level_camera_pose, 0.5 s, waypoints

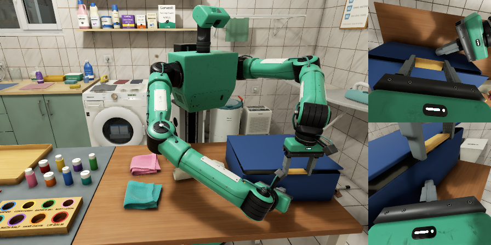R 344 524 612, 67 35 65, 70 0 -72, 0. L 380 440 612, -1 100 5, -100 -1 -2, 69. Base. Camera 1391, 0 39 92, 100 0 0
R586631403567535565570500428000 L595610403499600505400499498069 B500500500

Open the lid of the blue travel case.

R586631403566533568572501430002 L596609401500600502400500495060
